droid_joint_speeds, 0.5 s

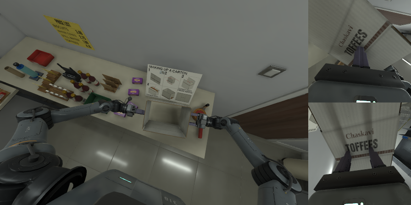R joints 46 40 -81 61 -46 72 -16, 436 -139 203, -17 99 -1, -90 -16 -41, 54. L joints 21 60 -68 96 -12 43 -59, 373 147 200, 16 -98 -14, 3 -14 99, 0. Torso joints 614. Base. Camera 213 19 901, 34 12 -93, 34 -94 0

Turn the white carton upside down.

[0.01, -0.16, -0.07, -0.30, -0.20, 0.12, 0.38, 0.42, -0.06, -0.19, -0.01, -0.29, 0.09, 0.29, -0.07, 1.00, 0.000, 0.000, 0.000, 0.000]
